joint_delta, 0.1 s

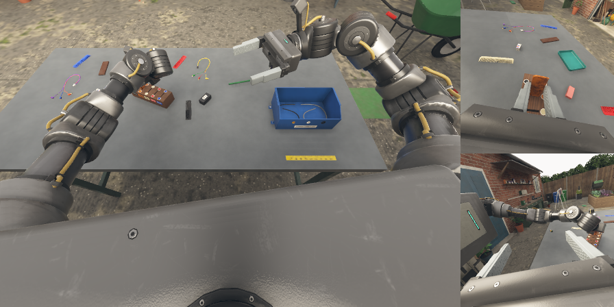R joints 64 47 -50 107 -43 42 -112, 481 -105 1171, -20 97 -10, 98 20 2, 110. L joints 64 14 -54 59 -35 -94 -64, 762 297 961, 48 67 -57, 80 -59 -2, 26. Torso joints 748. Base. Camera 111 -9 1423, 44 -7 -90, -15 -99 0

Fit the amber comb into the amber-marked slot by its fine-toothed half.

L500500501500500500500521 B500500500
